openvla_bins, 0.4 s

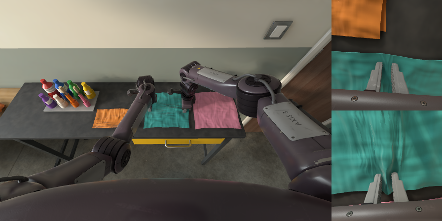R 109 -8 840, 1 54 84, 4 -84 54, 17. L -92 -14 844, 0 54 84, 4 -84 54, 15. Base. Head 0 57. Camera 1568, 0 -54 -84

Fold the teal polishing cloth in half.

128 128 128 128 128 128 28 129 128 128 129 128 128 22 128 128 128 128 128
